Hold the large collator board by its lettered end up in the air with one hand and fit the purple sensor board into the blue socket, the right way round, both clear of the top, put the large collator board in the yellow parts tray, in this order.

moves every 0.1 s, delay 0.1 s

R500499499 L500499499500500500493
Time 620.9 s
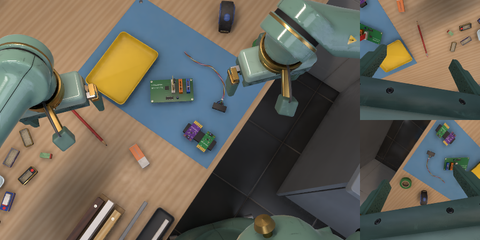C577 R540667311501600500403501475110e610625300 L452668296499600500403499475110e416635236

L504505503499495500500
L511515509497488499492
R501500500 L519525516495481498500
L526532521494475497492
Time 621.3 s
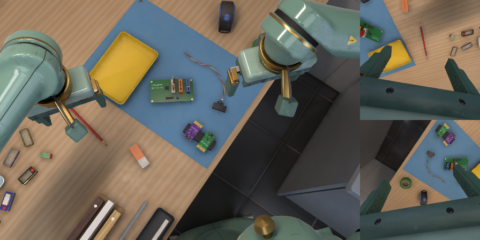C577 R539666311501600500403501475110e610625300 L456673299501600497407499463095e418635239

L529537524494472495500
L531539526494471494493
L531538526495471494500
L531537526496471494500
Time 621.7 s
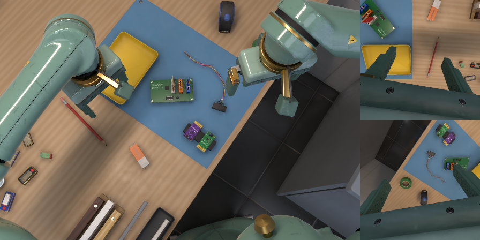C577 R540667311501600500403501475110e610625300 L470691311512599488435499424080e427640255

L529537525496471493500
L527535524497471492500
L525533522499470492500
L521530520500470492500
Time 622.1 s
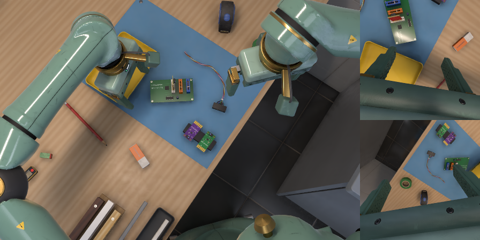C577 R540667311501600500403501475110e610625300 L481705321526596490469499405080e432647262

L516523515500475492500
L511516510501481494500
L506509505501488496500
hold
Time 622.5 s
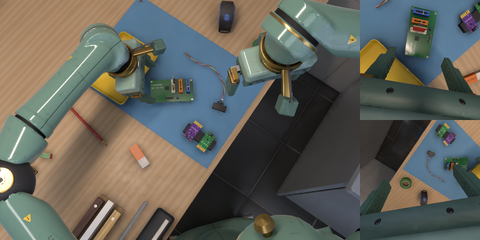C577 R540667311501600500403501475110e610625300 L488715327537593501504499400080e432654264

L500499500501499500500
hold
hold
L504509499
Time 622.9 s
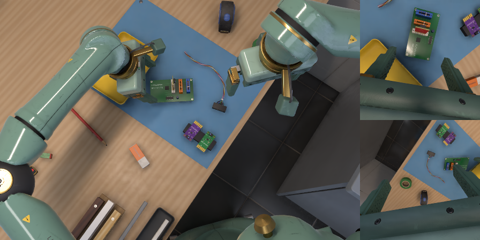C577 R540667311501600500403501475110e610625300 L488715327537593502505500400080e431654264

L510524499500500500496
L510532498
L505530499501500500496
L501522499
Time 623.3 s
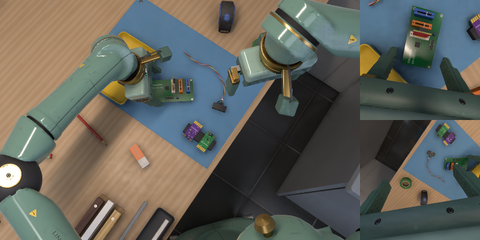C577 R540667311501600500403501475110e610625300 L491727327537593502504500400072e433660266

L500514499500500500500
L500508499
L500504499500500500460
L500501500500500500460
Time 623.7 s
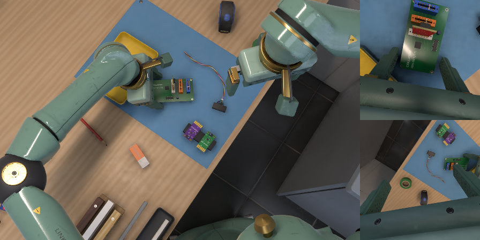C577 R540667311501600500403501475110e610625300 L491732327537593502504500400060e433662266

L500500500500500500490
L500501500500500500490
R500500500500500500481 L500501500500500500490
R494508498501504500500
R486520494504510501464
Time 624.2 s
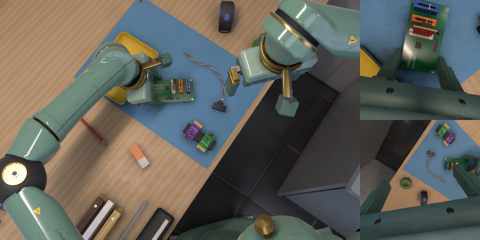C577 R539667311501600500403501476093e609626301 L491732327538593502504500400059e433663266

R477532491506516501500 L500497500
R470540488507520501481 L500491500
R466544485508522500500 L499482499
R465545484508523500480 L497474497500498499500
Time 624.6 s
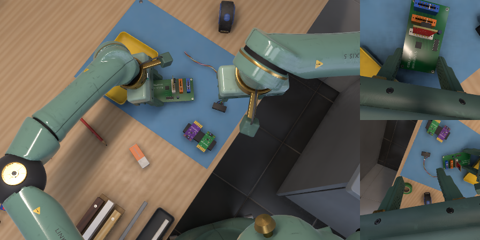C577 R530680307501600508400501497053e602631304 L491730327538593502504500400059e433662266

R466546484508523500500 L491469494501493495500
R467547485508523499500 L483466490502486490500
R469548486509525497500e448527497 L474469485502481487500
R474549487509527496500 L467474481503480486500
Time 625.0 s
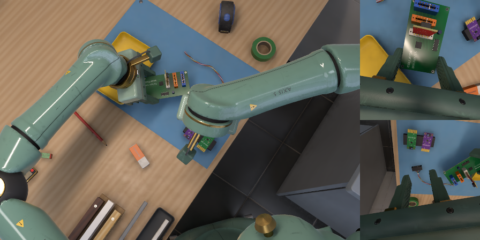C577 R515701301507598519405501532033e582640306 L487718324544590508516501401059e425656258

R483543491508524496500 L464478480504480487500
R492531496506518497500 L463479479505481487500
R498518498504511499500 L469481482506484489500
R500507499502504500500 L477484487505487492500
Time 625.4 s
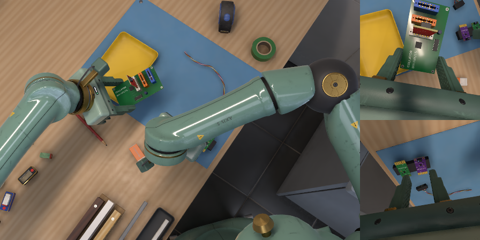C577 R507719297521594525423501563033e563650303 L471707316556578529545500411059e409657235

L487490493502492496500
L495496498
hold
L501499500500500500500
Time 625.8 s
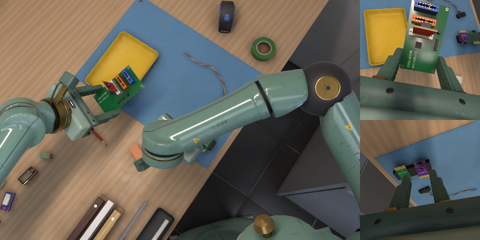C577 R507721297522594526425500566033e562652303 L464703313557572539557500418059e405659224

hold
hold
L500500499
R501502500
R502513502500498500500
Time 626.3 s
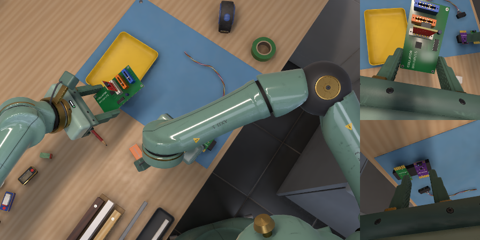C577 R507721297522594526425500566033e562652303 L464703313557572539557500418059e405659224

R503523504500496500500
R502521503
R501515501
R500509499
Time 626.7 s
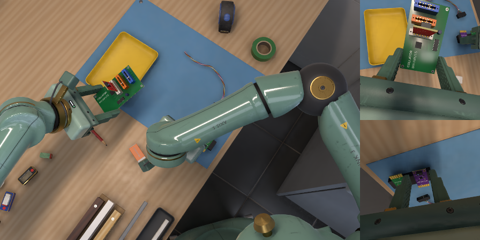C577 R508730298522594526422500563033e563657304 L464703313557572539557500418059e405659224

R500504499
R500501500
R500501500500500500468
hold
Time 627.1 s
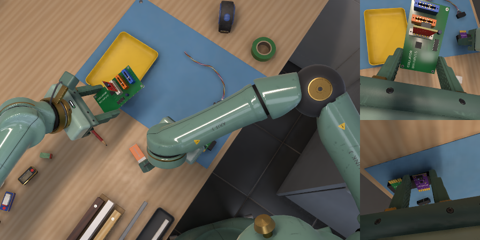C577 R508731298521594527422500563023e562658304 L464703313557572539557500418059e405659224

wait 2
R501500499
R501496499
R501489500
R500477502
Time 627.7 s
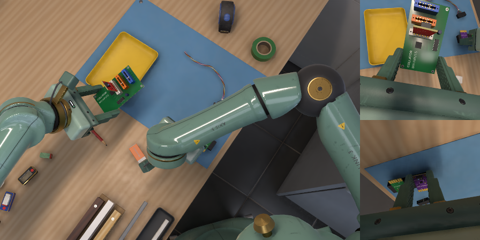C577 R508731298521594527422500563023e562657304 L464703313557572539557500418059e405659224

R499467505499500501500e506483500
R497457511495501504500
R495451517490503508500
R493451521486505512500
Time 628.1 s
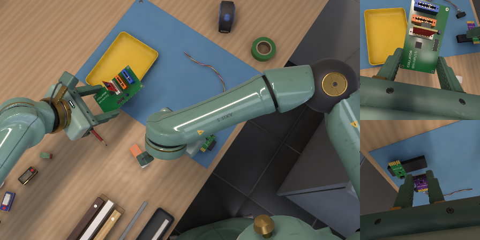C577 R507717301519595523423500564023e566650304 L464703313557572539557500418059e405659224

R491452524484505514500
R489453527483505515500
R487454528484505516500
R486455530484506517500
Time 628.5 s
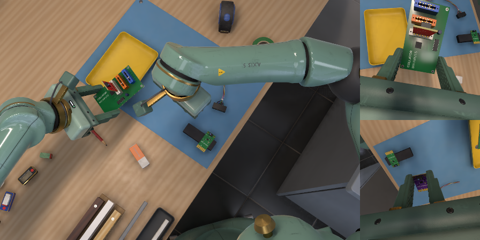C577 R503696311500600499428501569023e575645307 L464703313557572539557500418059e405659224

R484456531483506518500
R482459529482506520500
R480464526483506521500
R478472519483507521500
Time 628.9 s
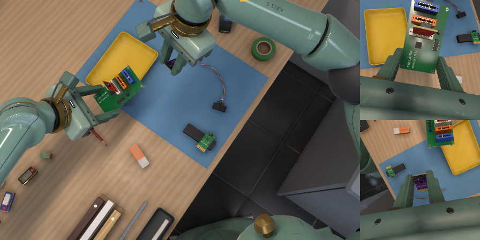C577 R495674326468591472435501576023e571644305 L464703313557572539557500418059e405659224

R478480511484507520500
R481490504487505517500
R487497499491504512500
R493499498496502507500
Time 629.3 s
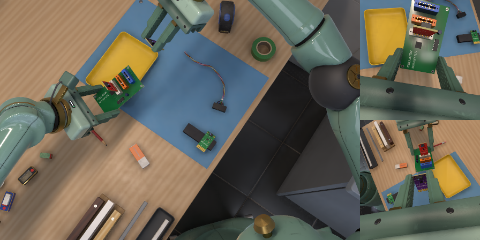C577 R486667330443571458441501581023e568649305 L464703313557572539557500418059e405659224

R498499499499501503500
R500500499
hold
R498502498
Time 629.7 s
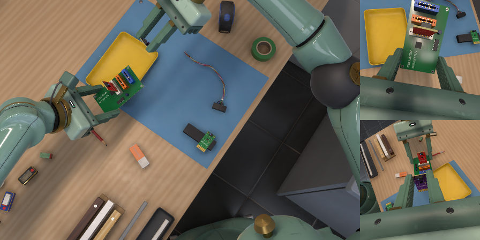C577 R485667330440567457443500582023e570650306 L464703313557572539557500418059e405659224

R489511493
R479521487501501500500
R472528483
R471527483
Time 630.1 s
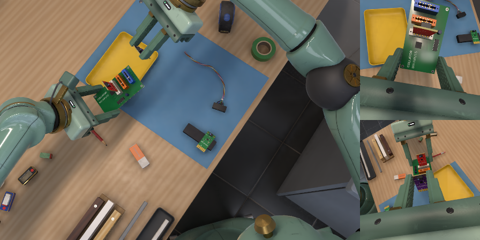C577 R480672327440568458443500582023e568654306 L464703313557572539557500418059e405659224

R478520486
R487512492
R495506497
R500503499
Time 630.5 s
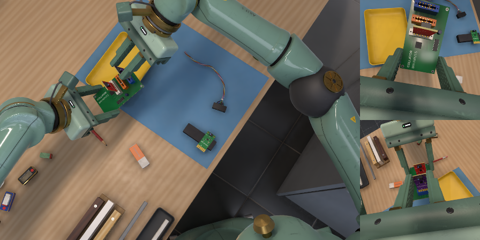C577 R470682321439568458443500582023e562660304 L464703313557572539557500418059e405659224

R501501499
hold
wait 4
R501498499
hold
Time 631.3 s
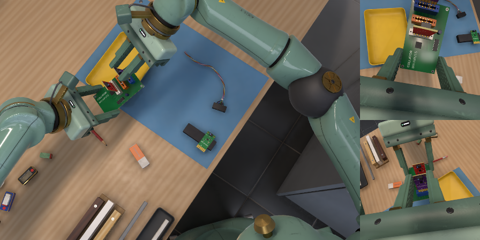C577 R470682321439568458443500582023e563660304 L464703313557572539557500418059e405659224

hold
R500500499
R500500499499500501500
R500501499498500502500
R500501499
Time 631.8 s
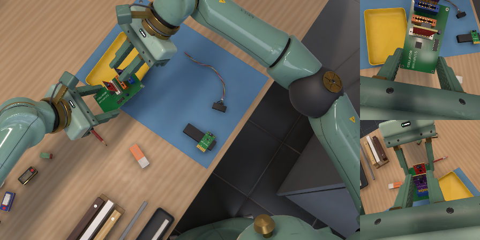C577 R470682321439567458443500582023e563661305 L464703313557572539557500418059e405659224

R500501499
R501502499
R501503500
R502503501500500501500
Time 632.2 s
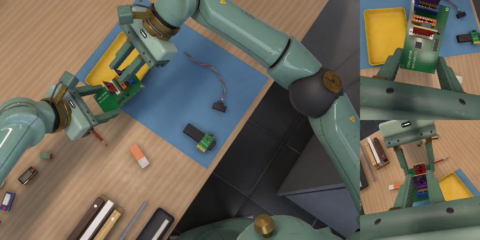C577 R470683321438566457443500582023e564662305 L464703313557572539557500418059e405659224

L501498500501500499500
R501501500
hold
L500498499
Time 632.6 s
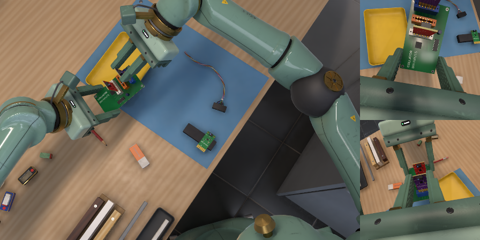C577 R471684321437565457443500582023e564663305 L465703313557573539557500418059e405659224

hold
R501501500500500500515
hold
R500500499
hold
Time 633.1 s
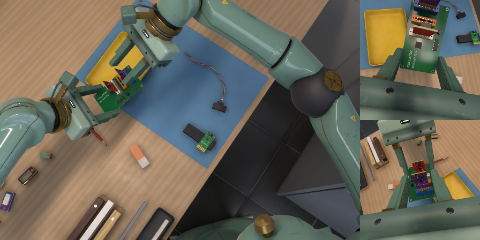C577 R471684321437565457443500582038e564663305 L465703313557572540557500418059e405659224

R501499499499501499522
R505498503492505496500
R510497506483511492522
R511499507473517488500
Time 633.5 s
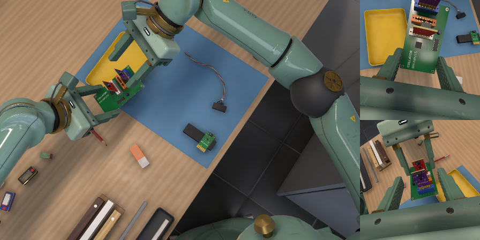C577 R472684322438564455448510585075e564663305 L464703313557572540557500418059e405659224

R511500508465522485500
R508502505461525483500
R505504503460525482500
R503505501460525482500e509523504
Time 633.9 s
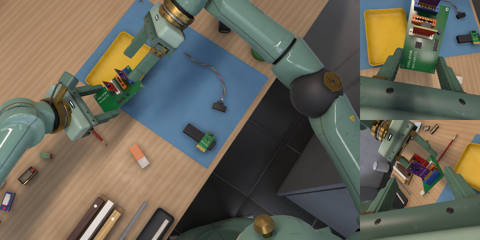C577 R476685325433550445493570571082e565667306 L465703313557572540557500418059e405659224

R501506499462524483500
R498507498467521485500
R495506496474516488500
R490506492486509494500
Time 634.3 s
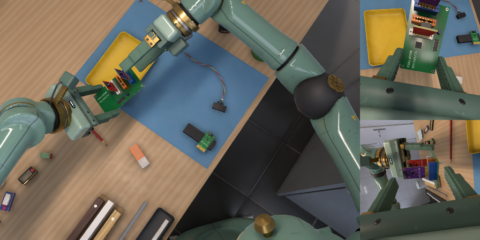C577 R476688325426539445526592530082e570675307 L465703313557572540557500418059e405659224

R488506490496503498496
R491504492
R495502495
R498501498
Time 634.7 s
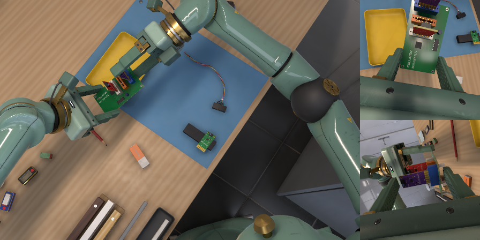C577 R471690321424537446530593521078e569679306 L464703313557572540557500418059e405659224

R500500499500500500466
R501501500
hold
hold
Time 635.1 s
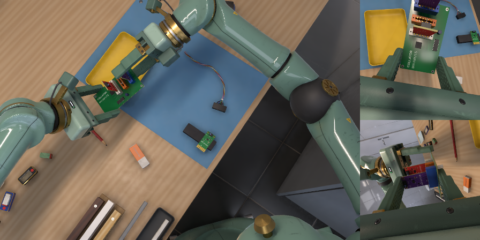C577 R471691321424537446531593521058e569679306 L464703313557572540557500418059e405659223

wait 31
R500500499500500501518
hold
hold
R501499500
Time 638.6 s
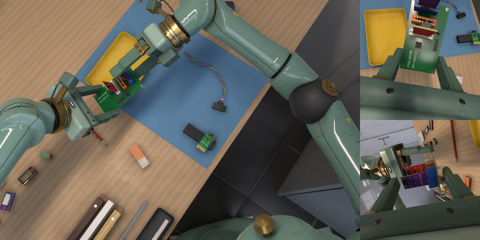C577 R471691321424537446530593521076e569680306 L464703313557572540557500418059e405659224

R505497502
R513493508
R518491512
R520491513
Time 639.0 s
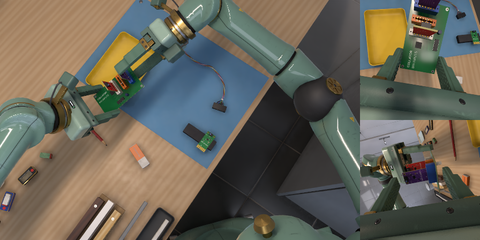C577 R475689324424537446530593521076e571679307 L464703313557572540557500418059e405659224

R522491512 L499502506498498502500
R529491513 L497509520495494507500e508488523
R530493514 L496517533491490511500
R524495511 L496522541488487514500e527475552
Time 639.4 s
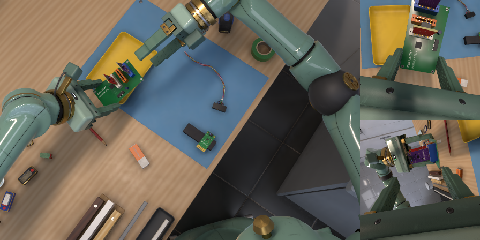C577 R486686330424537447530593521076e578677309 L463706319550578539562499421059e407657229

R516496506 L496524541487486515500e541460558
R508497502e505499501 L495524528490488513500e543459547
R503499500e501501501 L495522514493490510500e535471531
L496513505496494505500e520486516
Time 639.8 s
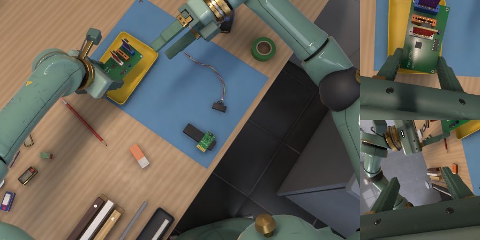C577 R492684333424536446530593521076e583676310 L462717333527591530575500434059e422643251

hold
hold
hold
hold
hold
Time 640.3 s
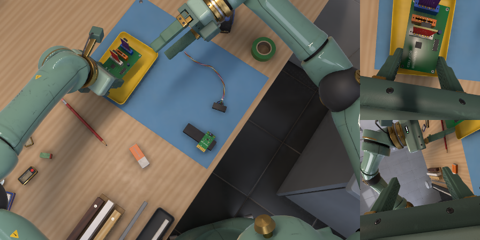C577 R492685333424537446530593521076e583676310 L461720334523593529578500437059e427640255

L500498499
hold
L501499499
L501499499
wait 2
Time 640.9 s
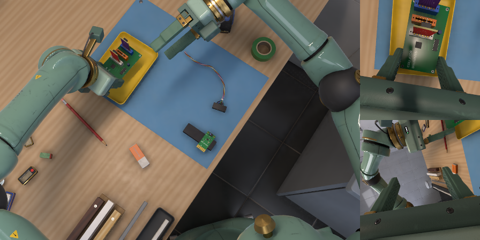C577 R492684333424537446530593521076e583676310 L461719334523593529578500437059e427639255

L501507500
L502520501
L502524501501500501500
L501520500
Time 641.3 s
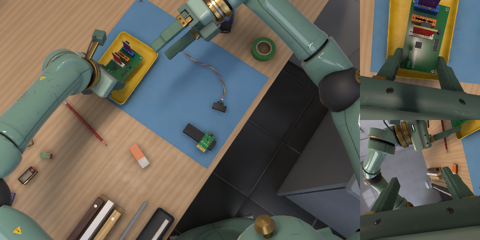C577 R492685333424537446530593521076e583676310 L462727335523593529578501437059e428643257

L500513499
L500508499
L500504499
hold
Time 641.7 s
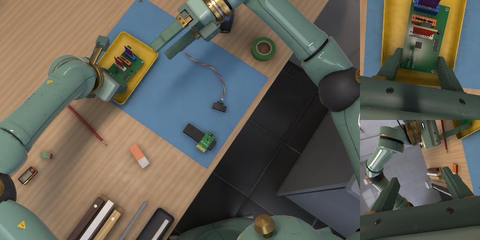C577 R492684333424537446530593521076e583676310 L462731334523593530578501437059e428645258

hold
hold
L500500499500500500511
hold
hold
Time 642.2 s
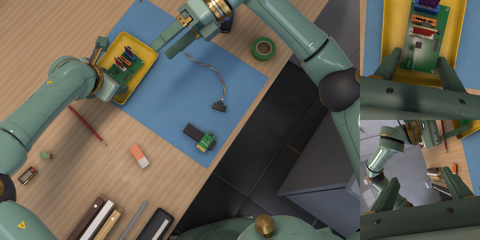C577 R492684333424537446530593521076e583676310 L462731334523593530578501437070e428645258

L500499500
L500498500
L500493499
L499485497
L497472495
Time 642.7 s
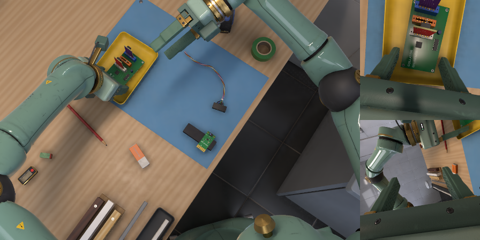C577 R492684333424537446530593521076e583676310 L461728334523593530578501437070e427644257

L496461494
L495456493e498476485
L496457493e499478486
L497466495e501483490
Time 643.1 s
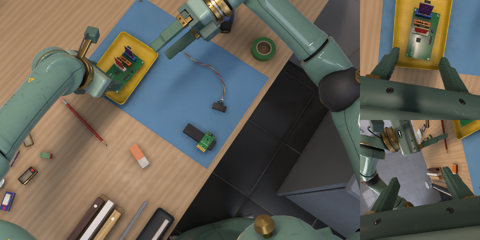C577 R492684333424537446530593521076e583676310 L459710331523593530578501437070e426634250

L497476496e502487493
L499487498
hold
hold
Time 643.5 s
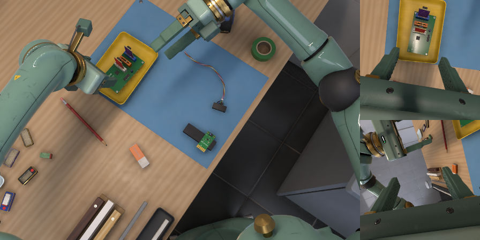C577 R492684333424537446530593521076e583677310 L458704330523593530578501437070e426631248

hold
hold
hold
hold
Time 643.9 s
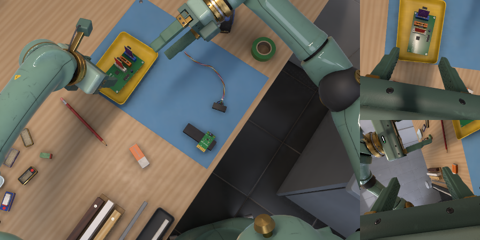C577 R492684333424537446530593521076e583676310 L458704330523593530578501437070e426631248

hold
hold
hold
hold
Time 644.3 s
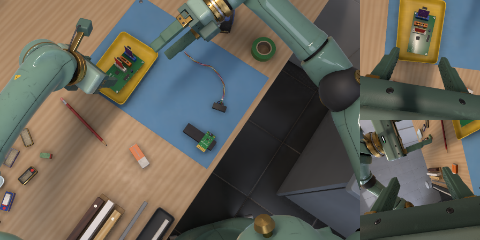C577 R492684333424537446530593521076e583676310 L458704330523593530578501437070e426631248

done
